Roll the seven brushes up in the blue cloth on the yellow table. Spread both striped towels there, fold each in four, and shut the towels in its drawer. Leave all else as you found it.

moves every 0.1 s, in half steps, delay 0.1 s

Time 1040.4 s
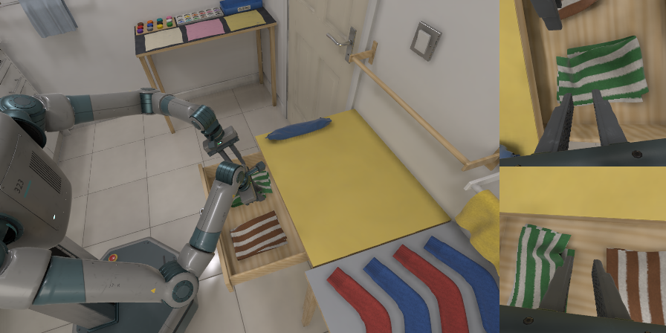C550 R491723398529591530525523406029e431693308 L471716428536593491410533473029e380668483

R509516532491508503500 L484468525481506501500
R511520534490508505500 L484464526479506500503
R513522535490508505500 L482462526477506500500
R514524536490508505505 L481460528477506500500
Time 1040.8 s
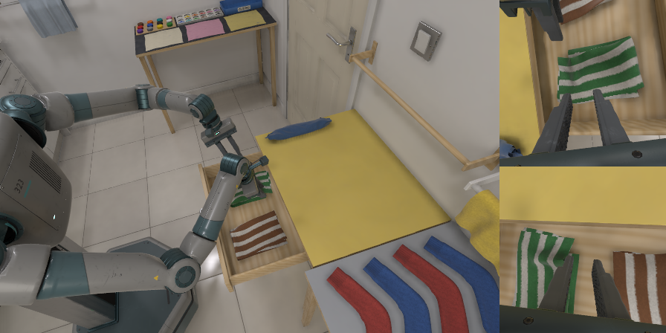C550 R493726403527593524521519404029e432690316 L469711432536591480409530472032e375666488

R513526535490508505500 L480460525477506500500
R513528533490508505500 L480458525477506500504
R511528533490510505500 L481458523477506500500
R510528530490508505500 L481458522477506500500
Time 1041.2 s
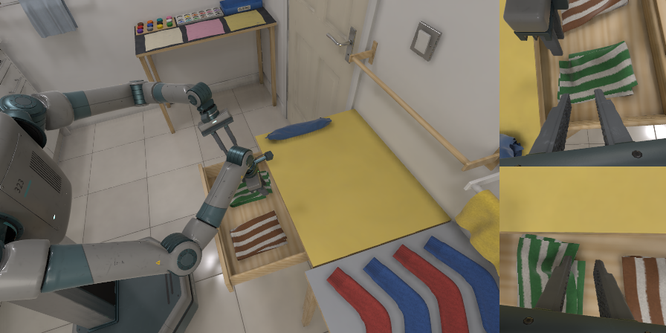C550 R495731409525595518516514402034e433685326 L466705437535588468408527471036e368664494

R510528528490508505500 L483460522477506500500
R509526526490508505500 L482464520479506500503
R510524524491508503500 L484468518481506501500
R506522521493506504500 L485470516483506501500e483486516
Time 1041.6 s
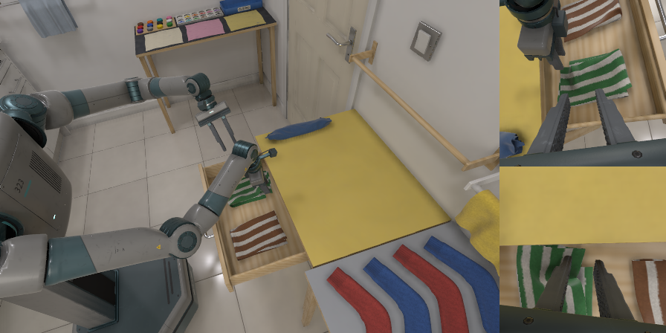C550 R497736414522597511511509401034e433679336 L463699440534583457407523471039e363663497

R506520516493506502500 L487472515485504500500e486490513
R502518513495504503500 L490476514488504499500
R502518507 L493484508492502500500
R501518504 L495490503496502501504
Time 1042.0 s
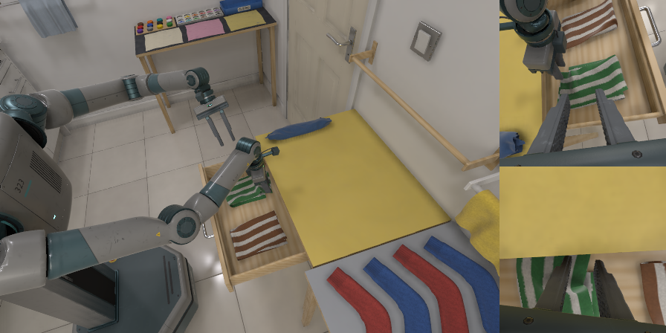C550 R498739417521598507508505400034e432674343 L462696443533580450406521472039e360661500

R502524501
R502528499 L499496498500500500497
R502528499
R502524499
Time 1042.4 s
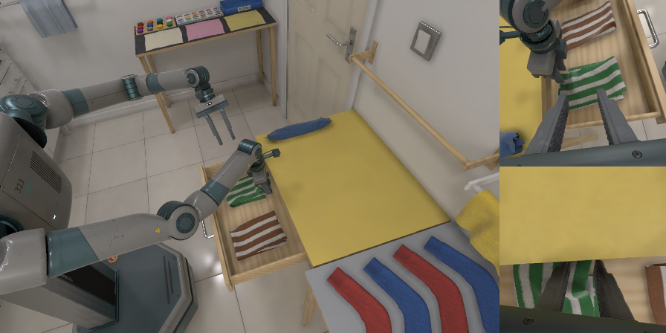C550 R499743417520598506508505400034e432673346 L461695443533579448406521472040e359661500

hold
R501506498
hold
hold
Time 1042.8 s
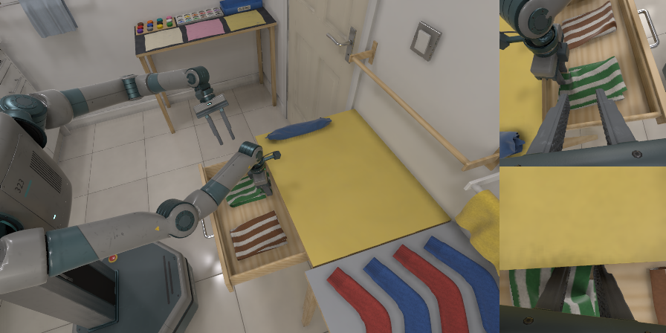C550 R499746418520598506508505400034e431672347 L461695443533579448406521472040e359661500

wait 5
R497496495
hold
hold
hold
hold
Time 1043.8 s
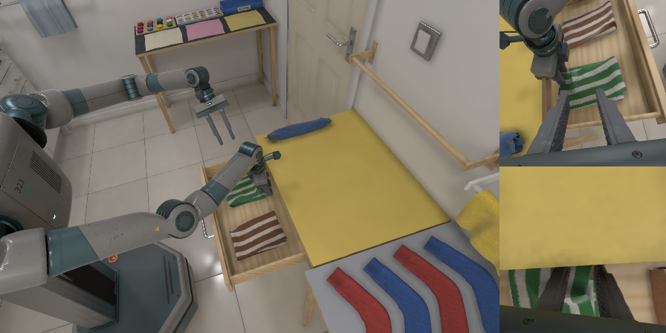C550 R499746417521598506508505400034e431673347 L461695443533579448406521472040e359661500

R497498497
R497500497
R497502497
R499504498
R499504498
R499504498
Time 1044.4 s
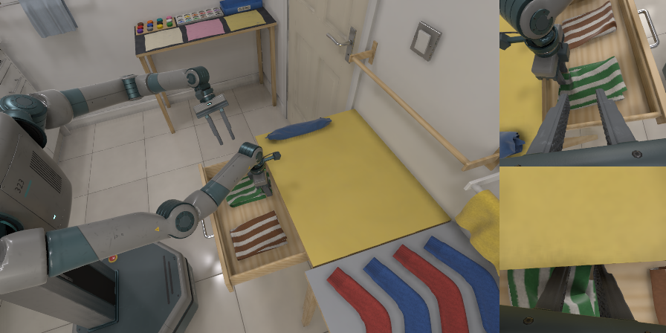C550 R499747417520598506508505400034e431673347 L461695443533579448406521472040e359661500

R499504498500500500495
hold
hold
hold
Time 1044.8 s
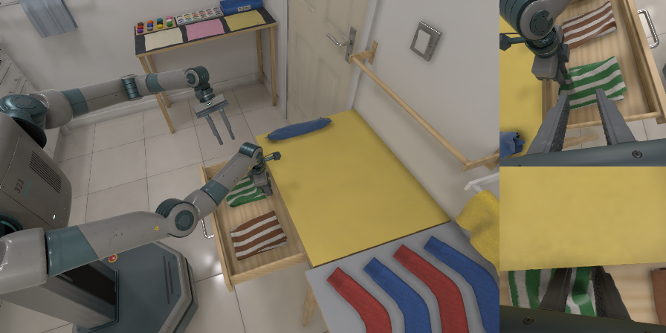C550 R499747418520598507508505400029e431672348 L461695443533579448406521472040e359661500

hold
R497502495
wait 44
R497504495500500500493
hold
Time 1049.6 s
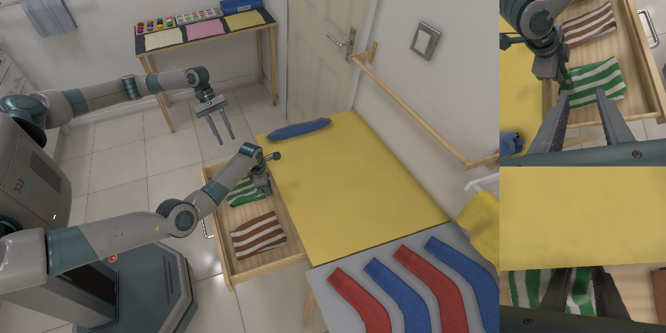C550 R499747418520598507508505400028e431673348 L461695443533579448406521472040e359661500

R497502495
hold
R497502495498500499494
hold
R497504495
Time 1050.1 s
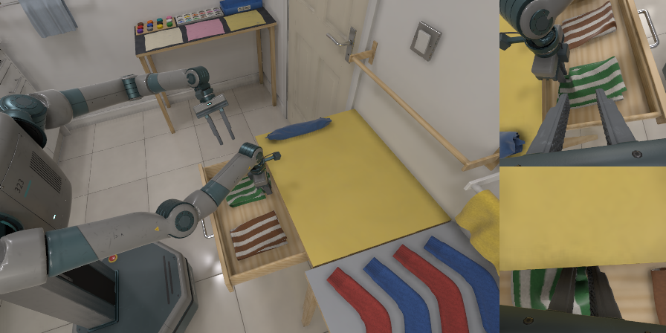C550 R499747418521598507508505400017e431673347 L461695443533579448406521472040e359661500

hold
R497502495500502500494
hold
hold
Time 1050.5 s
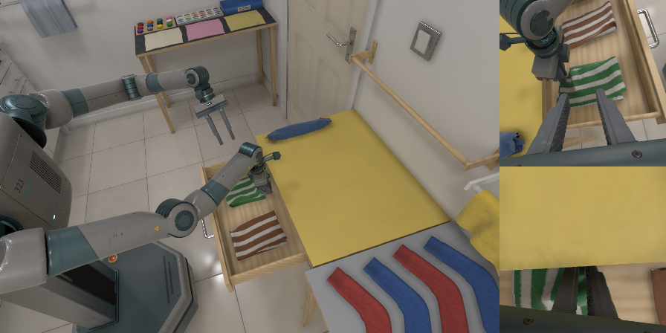C550 R499747418521598507508505400012e431673348 L461695443533579448406521472040e359661500

hold
R497504495500500500496
hold
hold
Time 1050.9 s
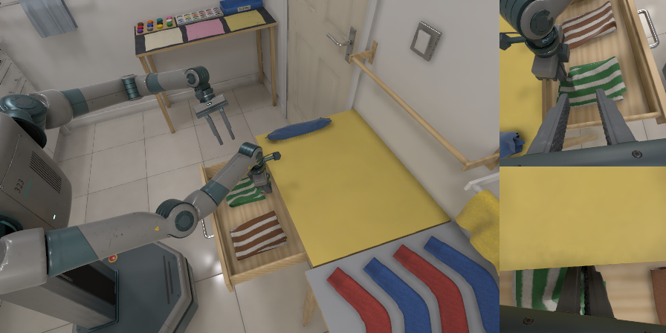C550 R499747418521598507508505400006e431673348 L461695443533579448406521472040e359661500

R497502495
hold
hold
R497504495
hold
hold
R497502495
hold
hold
hold
R497504495
hold
hold
R497502495
hold
hold
R497504495
hold
hold
R497502495
hold
hold
R497504495
hold
hold
R497502495
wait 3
R497504495
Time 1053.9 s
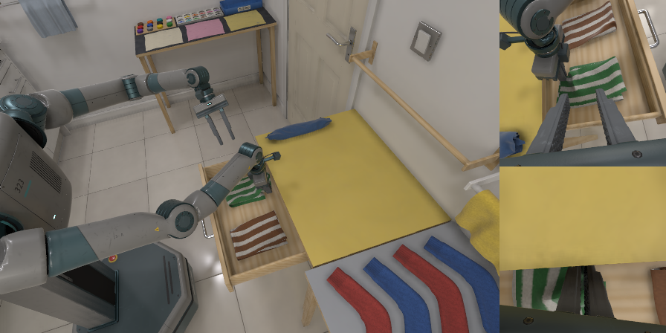C550 R499747418521598507508505400006e431673347 L461695443533579448406521472040e359661500

hold
hold
R497502495
hold
hold
R497504495
hold
hold
R497502495
hold
hold
R497504495
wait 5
R497502495
hold
hold
R497504495
hold
hold
R497494497500496500500
R495488494502490499500
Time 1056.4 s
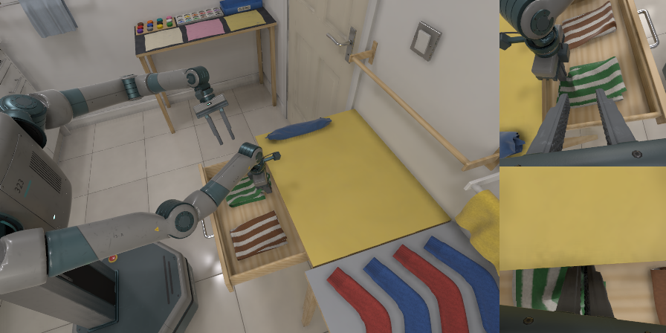C550 R499747418521598507508505400006e431673347 L461695443533579448406521472040e359661500

R492480493505486497495
R488472492507482496500
R484464491509478497500
R482460490510474495500
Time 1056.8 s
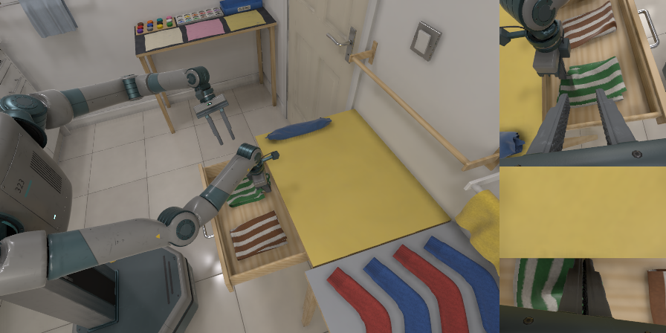C550 R498744417522597512516508402003e431678341 L461695443533579448406521472040e359661500

R480458490510472495500
R481458488510472495500
R481462488509474497500
R482464490509476497500
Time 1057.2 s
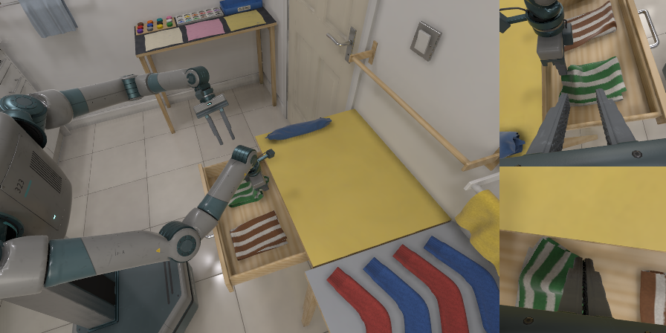C550 R496738416522596519529512405003e432682334 L461695443533579448406521472040e359661500

R484468491509480497500
R488472492507484498500
R492480493505488497500
hold
